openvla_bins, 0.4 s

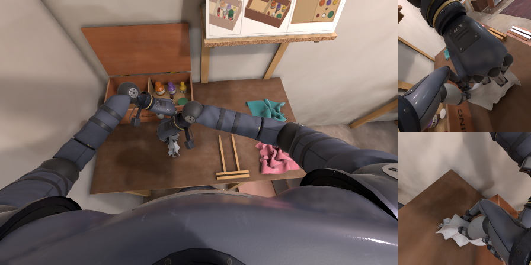R -124 36 696, -1 41 91, -100 8 -5, 1, tips 14 32 125, 24 47 125, 7 49 126, -10 43 56, -22 41 51. L -130 -51 732, 1 41 91, -100 9 -2, 1, tips 15 -36 126, 24 -51 126, 7 -53 127, -10 -43 56, -22 -42 51. Base. Head -6 66. Camera 781, 0 -41 -91

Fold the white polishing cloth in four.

150 133 145 128 128 128 0 128 128 128 128 128 128 128 128 128 128 128 128 128 128 128 150 134 145 128 128 128 0 128 128 128 128 128 128 128 128 128 128 128 128 128 128 128 128 128 128 128 128
